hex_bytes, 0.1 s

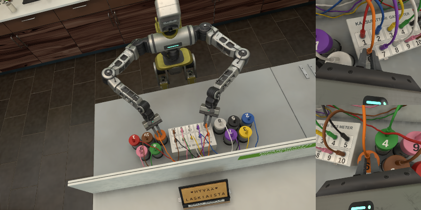R -202 1227 489, 31 79 -53, -87 0 -50, 12. L 92 1229 534, -23 79 -57, -93 -2 36, 12. Base. Camera 1351, -15 86 49, 99 17 0

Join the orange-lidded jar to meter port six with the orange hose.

7D580E83880B7D0802FEF7DA7FD83B8047EE802FF0800800800
